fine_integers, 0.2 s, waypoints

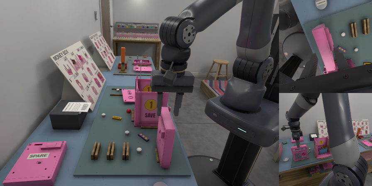R 489 -6 179, 0 0 -100, 86 -51 0, 41. Base. Camera 797 305 443, -49 -75 -44, -84 53 4
48918,-617,17875,27310,15513,-16,4093,0,0,0

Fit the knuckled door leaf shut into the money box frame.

48886,-614,16227,27310,15513,-10,4093,-5,-5,-1
